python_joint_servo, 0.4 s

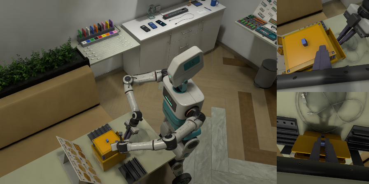R joints 86 18 -108 102 -125 68 84, 496 -12 114, 42 9 -90, -21 98 0, 14. L joints 101 25 -122 59 -22 61 -83, 590 65 242, -3 -67 -74, -100 5 0, 0. Torso joints 392. Base. Camera 886 1101 1906, -28 -63 -72, -92 39 2
right.servo_j([1.506, 0.310, -1.882, 1.789, -2.175, 1.180, 1.462])
right.gripper.move(0.014)
left.servo_j([1.768, 0.441, -2.121, 1.037, -0.389, 1.062, -1.453])
left.gripper.move(0.000)
torso.move(0.392)
base.move(0.000, 0.000, 0.000)

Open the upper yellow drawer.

right.servo_j([1.501, 0.368, -1.925, 2.078, -2.278, 1.293, 1.677])
right.gripper.move(0.000)
left.servo_j([1.761, 0.438, -2.124, 1.035, -0.392, 1.056, -1.454])
torso.move(0.394)
